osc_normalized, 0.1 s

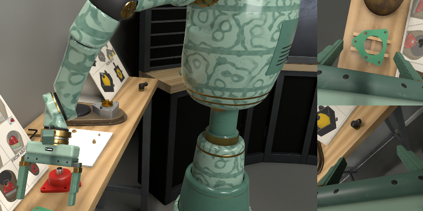R 324 -306 954, 73 29 -62, 4 -92 -39, 110. L 134 686 928, -21 46 -86, 91 42 0, 110. Base. Camera -426 1113 1422, 50 -79 -37, -84 -55 4

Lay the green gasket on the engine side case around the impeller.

[0.000, 0.000, 0.000, 0.000, 0.000, 0.000, -1.00, -0.005, 0.013, -0.023, 0.000, 0.000, 0.000, -1.00, 0.000, 0.000, 0.000]
